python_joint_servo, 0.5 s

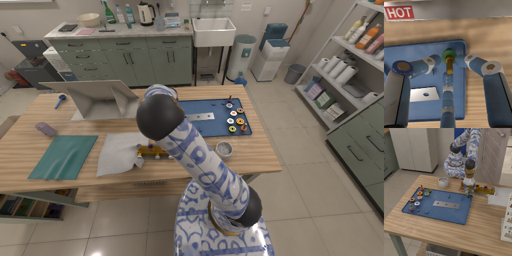R joints -61 41 -45 103 36 52 -55, 473 211 942, 0 0 -100, 59 81 0, 25, tips 0 -21 147, 18 10 147, -17 10 147. Torso joints 572. Base. Head -4 54. Camera 13 146 1587, 59 -4 -81, -7 -100 0
arm.servo_j([-1.058, 0.712, -0.793, 1.799, 0.632, 0.904, -0.962])
arm.gripper.move(0.025)
arm.move_thumb(0.000, -0.021, 0.147)
arm.move_index(0.018, 0.010, 0.147)
arm.move_middle(-0.017, 0.010, 0.147)
torso.move(0.572)
base.move(0.000, 0.000, 0.000)
head.move(-0.070, 0.943)

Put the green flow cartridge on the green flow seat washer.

arm.servo_j([-1.052, 0.720, -0.785, 1.802, 0.640, 0.893, -0.967])
arm.gripper.move(0.018)
arm.move_thumb(0.000, -0.015, 0.147)
arm.move_index(0.014, 0.008, 0.147)
arm.move_middle(-0.012, 0.007, 0.147)
